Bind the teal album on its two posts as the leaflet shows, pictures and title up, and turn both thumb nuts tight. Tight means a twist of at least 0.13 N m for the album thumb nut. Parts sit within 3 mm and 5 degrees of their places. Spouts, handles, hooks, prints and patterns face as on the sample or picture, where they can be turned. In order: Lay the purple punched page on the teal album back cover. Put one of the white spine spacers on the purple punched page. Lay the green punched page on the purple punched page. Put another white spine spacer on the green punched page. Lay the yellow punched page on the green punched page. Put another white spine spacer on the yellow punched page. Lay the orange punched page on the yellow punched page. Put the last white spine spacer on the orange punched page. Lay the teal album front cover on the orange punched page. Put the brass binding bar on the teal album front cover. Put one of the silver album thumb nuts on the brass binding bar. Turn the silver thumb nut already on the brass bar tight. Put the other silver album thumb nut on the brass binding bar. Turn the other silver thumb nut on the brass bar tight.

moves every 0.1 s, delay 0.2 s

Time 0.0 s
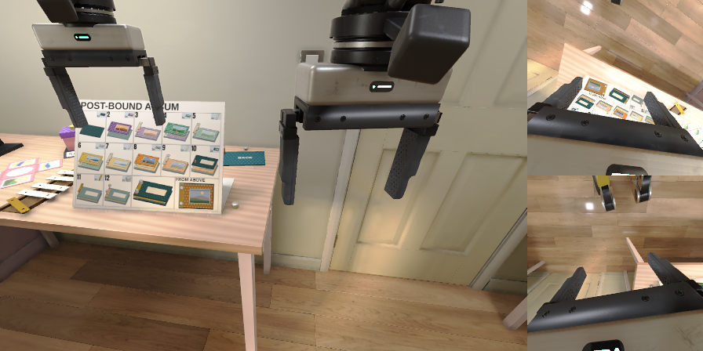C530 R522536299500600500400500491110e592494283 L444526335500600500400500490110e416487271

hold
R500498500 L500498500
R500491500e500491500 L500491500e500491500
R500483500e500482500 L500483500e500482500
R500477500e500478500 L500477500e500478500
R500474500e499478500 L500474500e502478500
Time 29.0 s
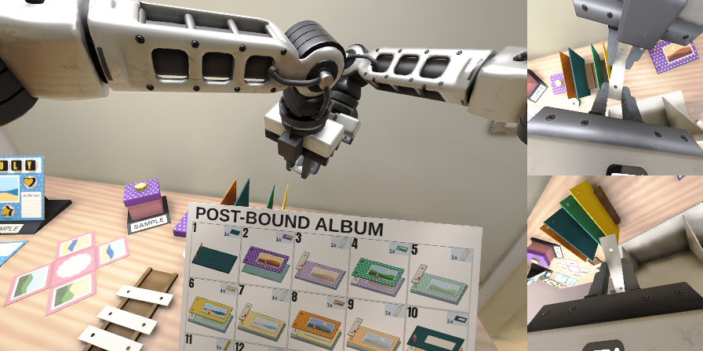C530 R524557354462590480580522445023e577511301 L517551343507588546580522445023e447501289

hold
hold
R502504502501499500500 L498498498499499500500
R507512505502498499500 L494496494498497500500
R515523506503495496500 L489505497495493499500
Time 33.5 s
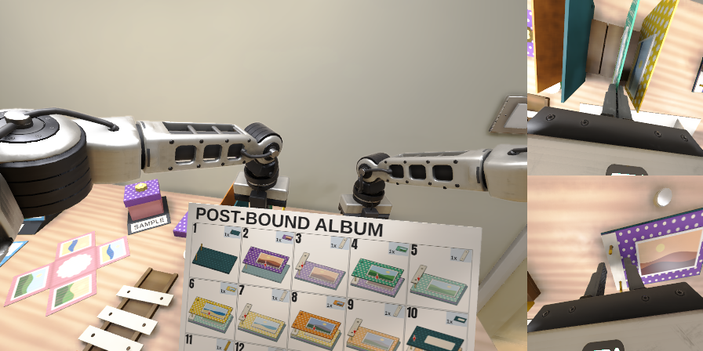C530 R564611360500600500600500498032e592531299 L500591352501599517598503479001e445524297

R476457483512488500500e517471481 L500485500
R474458481512487500500e514473481 L499473499498498498500
R474459481512487500500e512477482 L497465495494495495500
R473459482513486500490 L494461493490492492500
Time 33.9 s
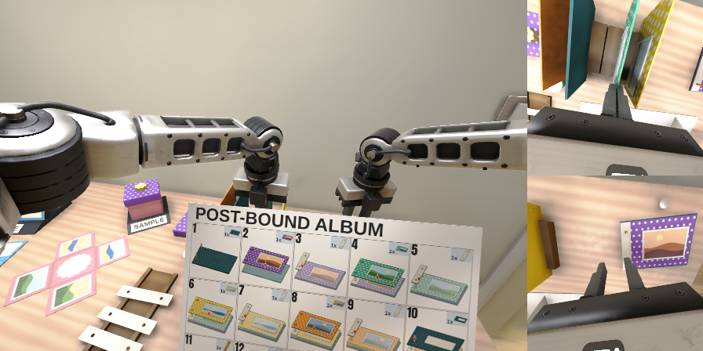C530 R555593354499599516599498513032e599519292 L500587352501599517598502480001e445523297

R473459481513486500500 L493461493488491490500
R473458481512487500500 L493462492488491490500
R473458481512487501500 L493462492488491490500
R473460481513486501500 L493461491487491490500
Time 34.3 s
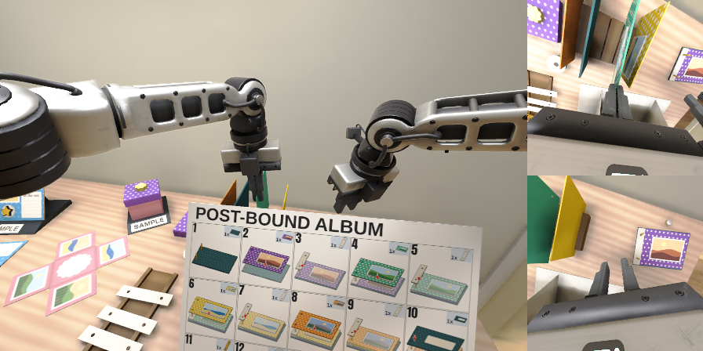C530 R544574345494594535594494532022e603510285 L498570349512599502599488492001e441518296

R473463481513486500500e501485489 L493462492487491490500
R473465481512487500500e498483490 L493461492487491490500
R472466481513487500500 L493461492488490490500
R472467480513487500500 L493461492488490490500
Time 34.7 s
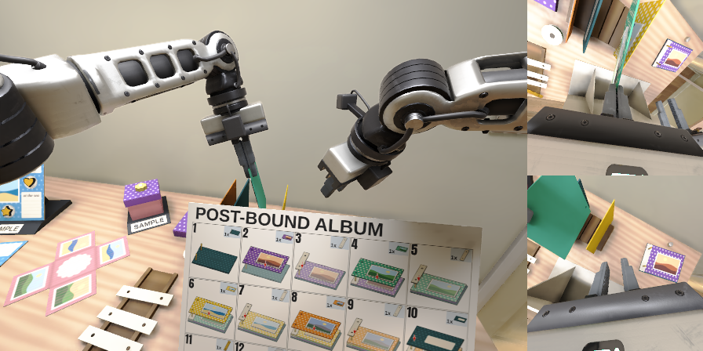C530 R532557337485585550586486549022e605504280 L494553345528595487596473509001e438515294

R472466480513486500500 L493461493487491490500
R472466481513486500500 L493464493487491490500
R473467480513487500500e494486492 L494471493488491490500
R473467480512487500500e494485492 L493481493488491490500
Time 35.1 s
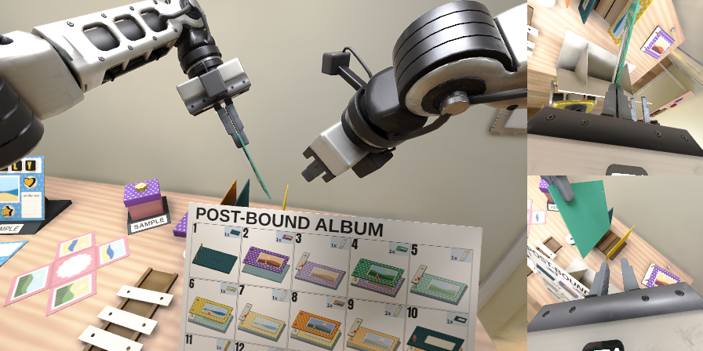C530 R520542328474574562575474562022e604498276 L491536342545586475588462529001e438512293

R473467480512487500500e494486493 L493490493487491490500
R476473483510489500500e494489495 L493495493487491490500
R483481488508492500500e496493496 L493496494487491490500
R491489493504495501500 L493496494488491490500
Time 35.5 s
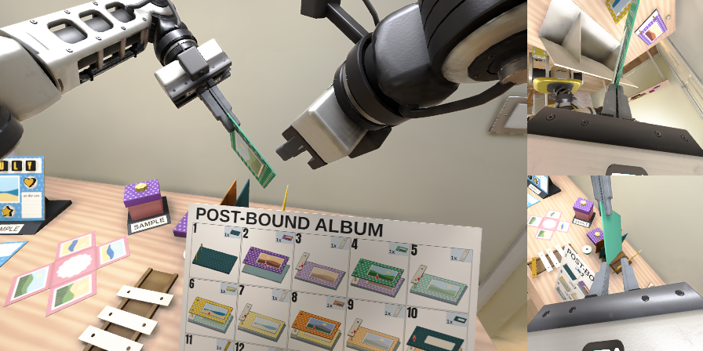C530 R508528320461561569562462569022e601492273 L488529339561572467576457548001e433512293

L494496495488491490500
R500500500500500500500 L494497496490492492500
L495498497493495494500e483505494
R500500500 L498499498496497496500
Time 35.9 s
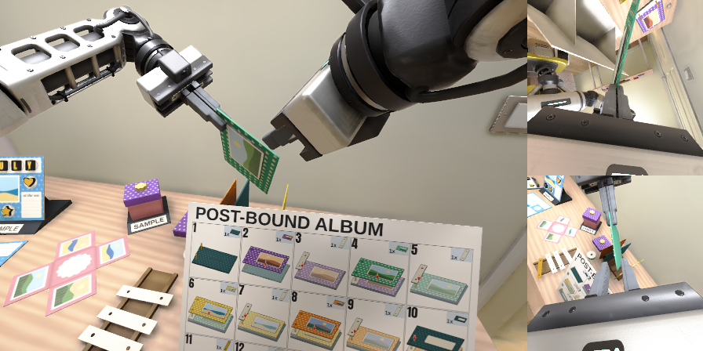C530 R505524317457558569558459570022e600490272 L485527336575556465562457566001e421518292

R500500500 L500499499
L500500500
hold
hold
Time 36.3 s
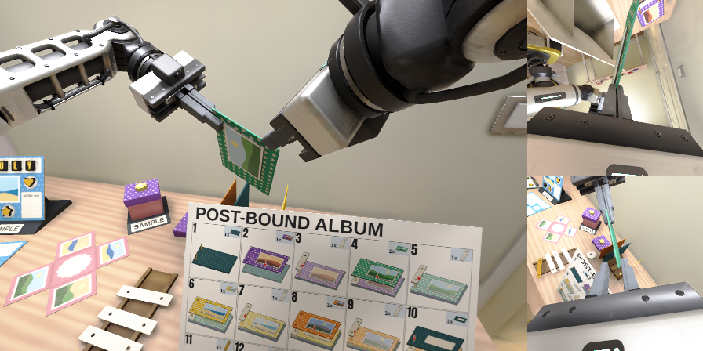C530 R504524317457558570558458570022e600490272 L485526336579550465558458570001e416520290

R496506508
R491512516501499500500
R488516520
R488516520500500500500
R489514517
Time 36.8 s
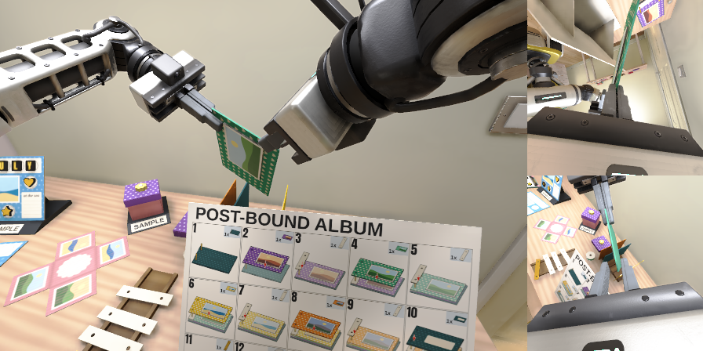C530 R503526320457557570558458570022e598491275 L484526336579550465558458570001e416520290

R491511513
R496506507
hold
R500500500
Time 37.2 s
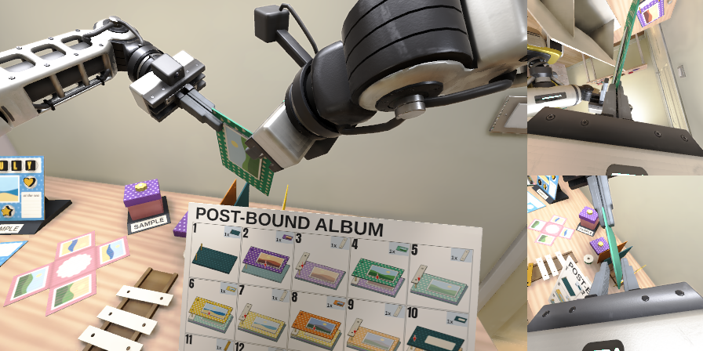C530 R498533328457558569557458570022e593492281 L484527336579550465558458570001e416520290

R500500500500500500478
hold
hold
hold
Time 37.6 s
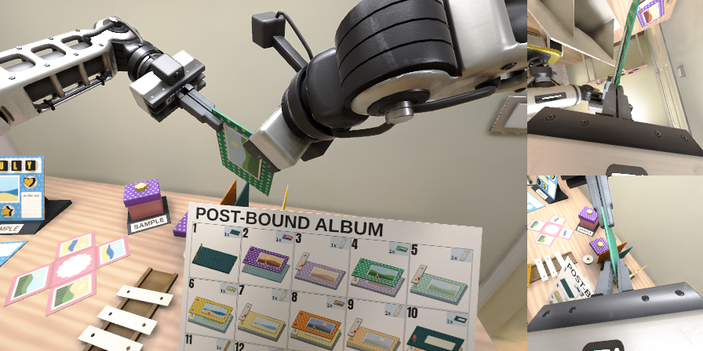C530 R497533328457557570557458570004e592492281 L485526336579550465558458570001e416520290

L500500500499500500500
hold
hold
L499500500500500500523
hold
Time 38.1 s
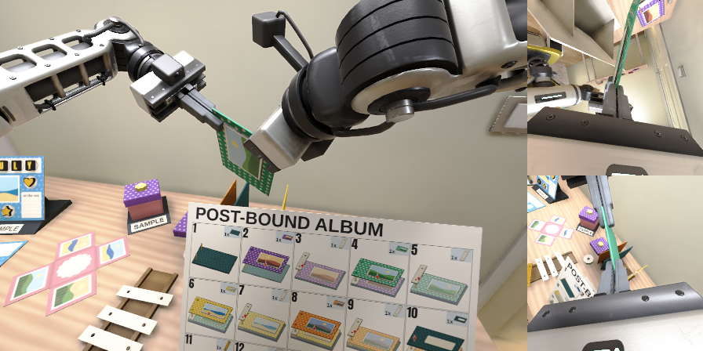C530 R498533328457558569557458571004e592492281 L485527336579550465558458570001e417520290

hold
hold
R506503499e506500496 L496497501
R516507496499500502500e517506492 L489493505
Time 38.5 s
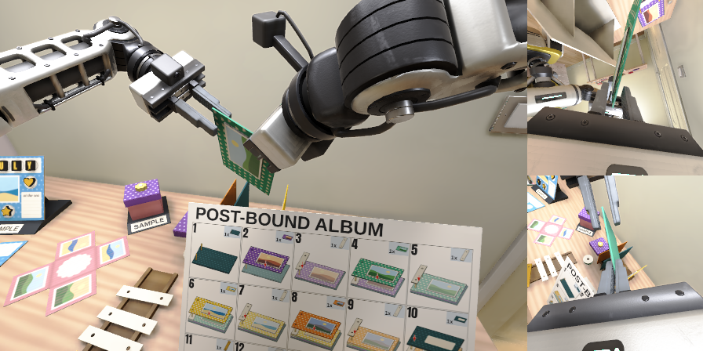C530 R498533329457557570558458570004e592492281 L484527336579550465558458570024e416520290

R524509503496501506500 L485490507
R529511518492503510500 L487490506
R530511529489504513500 L491494505510506496500
R529510531489504515500 L496498503527517488500
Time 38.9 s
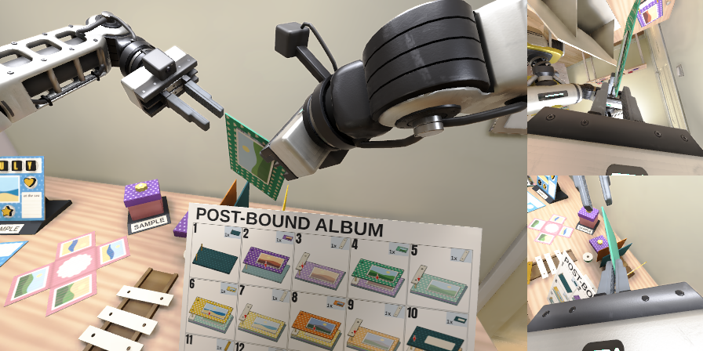C530 R504536329455557569560462571004e599496279 L480524337579550465558458570024e418519291

R529510531489504515500 L499500500539525483500
R530510532489504515500 L500500500543528481500
R530510532489504515500 L500500500544528480506
R529510531489504515500 L500500500544528480500
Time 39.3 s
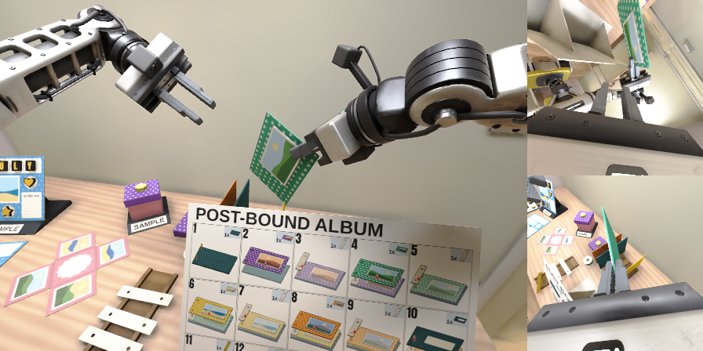C530 R516540341447558561569488571004e611510276 L478523339579550465561430538024e420519291

R529509531489503515500 L496506499536523485500
R530510532489503515500 L490516497522514492500
R529512532489504515500 L483528495514508497500
R528514531489504514500 L476538493514508498500
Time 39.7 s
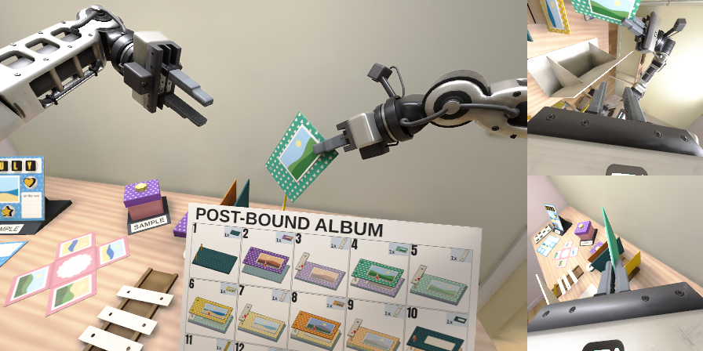C530 R529545355437555555572516567004e616520275 L477523338579551465540415466030e420522292

R529517527489504514500 L473543491516509498500
R530521519489504515500 L472544491516509497500
R532525507489504515500 L472544492516509497500
R534529494489504515500 L473545492516509498500
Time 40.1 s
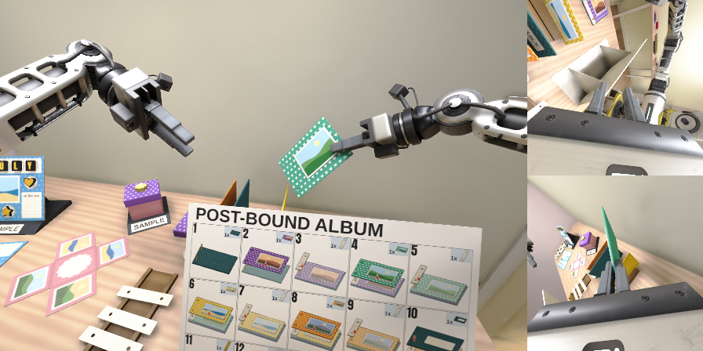C530 R543551369428549549569543558004e616528278 L468539335576555467530424443030e408531288

R534532487489504515500 L473544492516510498500
R534534485489503515500 L473544492516510498500
R534534485489503515500 L473545492517509498500e480516480
R534533485488504515500e506511488 L473545492517509498500
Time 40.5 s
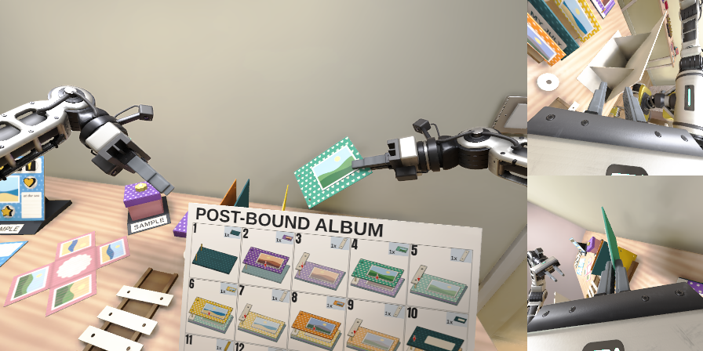C530 R557563368421539547560567545004e620537273 L456558332574560470518439423030e397542280

R534532485488504514500 L472544491516510498500
R535533485489504514500 L472544492516510498500
R535534485489503515500 L473544493517509498500
R535533486489503515500 L474543492517509498500
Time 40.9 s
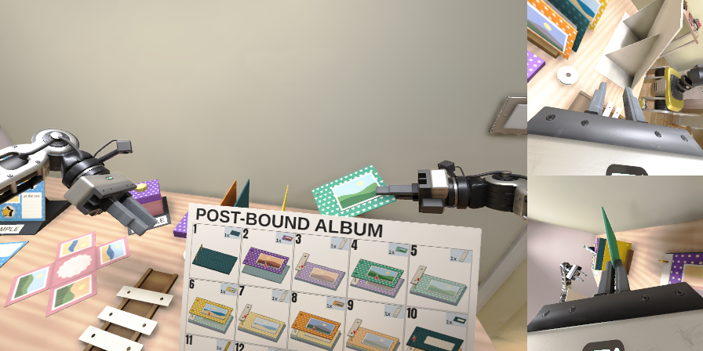C530 R572578361416529545545585529004e622543267 L444578328572564476505460408030e389549271

R534533487489504515500 L473543492516509498500
R533533487489504514500 L474543493516509498500
R528528488490503512500 L478536494514508498500
R520519492493502508500 L484525495510506499500
